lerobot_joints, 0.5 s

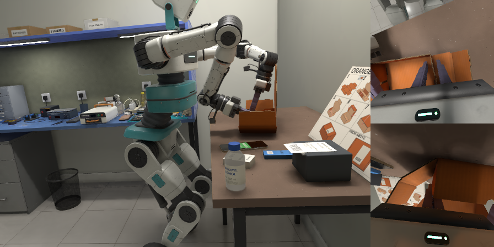R joints 102 4 -147 130 -164 97 -28, 465 -103 50, 91 1 -41, -1 100 0, 2. L joints 91 23 -101 90 -72 87 -115, 396 82 43, -32 0 -95, -1 100 0, 30. Torso joints 274. Base. Camera 492 -1135 303, -32 92 -23, 95 31 -8
{"right_j1.pos": 101.6, "right_j2.pos": 3.6, "right_j3.pos": -146.6, "right_j4.pos": 130.4, "right_j5.pos": -164.1, "right_j6.pos": 97.1, "right_j7.pos": -27.6, "right_grip.pos": 1, "left_j1.pos": 90.9, "left_j2.pos": 23.1, "left_j3.pos": -101.3, "left_j4.pos": 89.5, "left_j5.pos": -71.8, "left_j6.pos": 87.0, "left_j7.pos": -115.5, "left_grip.pos": 23, "t1.pos": 273.7, "forward.pos": 0.0, "left.pos": 0.0, "turn_left.pos": 0.0}

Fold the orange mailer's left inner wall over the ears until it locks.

{"right_j1.pos": 101.4, "right_j2.pos": 3.4, "right_j3.pos": -146.6, "right_j4.pos": 129.9, "right_j5.pos": -163.9, "right_j6.pos": 97.2, "right_j7.pos": -27.7, "right_grip.pos": 0, "left_j1.pos": 101.4, "left_j2.pos": 31.2, "left_j3.pos": -97.2, "left_j4.pos": 106.5, "left_j5.pos": -75.6, "left_j6.pos": 85.9, "left_j7.pos": -105.2, "left_grip.pos": 47, "t1.pos": 273.3, "forward.pos": 0.0, "left.pos": 0.1, "turn_left.pos": 0.0}
